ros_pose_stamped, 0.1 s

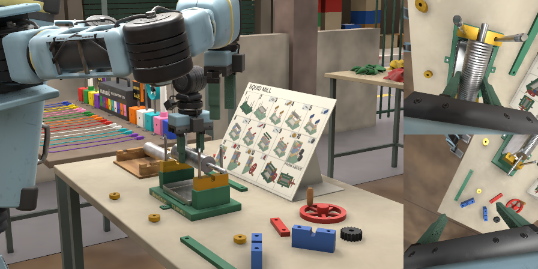R 400 -356 317, 0 0 -100, 72 70 0, 110. L 492 -38 125, -1 0 -100, 100 0 -1, 43. Base. Camera -226 -1389 544, 47 85 -23, 87 -49 -2
right_pose: {position: {x: 0.3998, y: -0.3563, z: 0.3173}, orientation: {x: -0.388, y: -0.922, z: 0.001, w: 0.002}}
right_gripper: {position: 0.1100}
left_pose: {position: {x: 0.4919, y: -0.0380, z: 0.1253}, orientation: {x: -0.706, y: -0.708, z: 0.002, w: 0.005}}
left_gripper: {position: 0.0433}
base: {forward: 0.0000, left: 0.0000, turn_left: 0.000}

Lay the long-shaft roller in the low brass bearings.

right_pose: {position: {x: 0.3994, y: -0.3562, z: 0.3177}, orientation: {x: -0.388, y: -0.922, z: 0.001, w: 0.001}}
left_pose: {position: {x: 0.4919, y: -0.0379, z: 0.1203}, orientation: {x: -0.706, y: -0.709, z: 0.002, w: 0.004}}
left_gripper: {position: 0.0333}
base: {forward: 0.0000, left: -0.0002, turn_left: 0.000}
